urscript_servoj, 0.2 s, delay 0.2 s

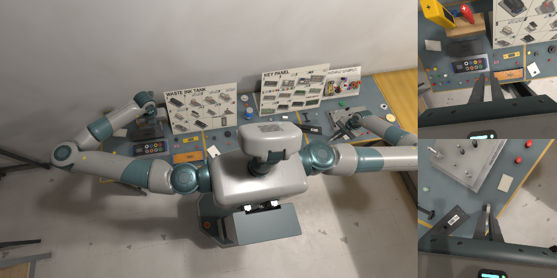R joints 90 102 -126 104 -99 56 -108, 288 -672 41, 0 0 -100, -92 -39 0, 9. L joints 97 75 -97 134 -89 88 -120, 415 369 261, 0 0 -100, 0 -100 0, 16. Torso joints 850. Base. Camera -93 177 1265, 38 -5 -92, -16 -99 -1
servoj([1.5729, 1.7735, -2.1929, 1.8096, -1.7353, 0.9691, -1.8894]) # right
rq_move(238) # right
servoj([1.6912, 1.3014, -1.6904, 2.3465, -1.5537, 1.5444, -2.0979]) # left
rq_move(224) # left
set_torso([0.850])
set_base([0.000, 0.000, 0.0000])

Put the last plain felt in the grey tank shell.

servoj([1.5766, 1.7870, -2.1701, 1.8199, -1.7337, 0.9964, -1.8949]) # right
rq_move(255) # right
set_base([0.000, 0.000, 0.0001])
